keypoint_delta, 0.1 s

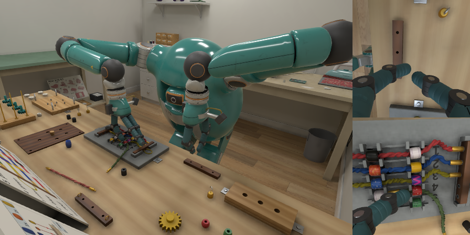R -168 396 673, 11 99 -8, 79 -13 -60, 86, tips 0 -10 144, 12 82 143, -12 103 128. L 67 340 540, 4 100 6, -61 7 -79, 48, tips 0 9 145, 12 -9 146, -12 -103 128. Base. Camera 434, 2 42 91, 100 -4 0

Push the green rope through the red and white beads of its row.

R496506503498501503504498497t500500500i500500500m500500500 L500501500496500497502499504t500500500i500500500m500500500
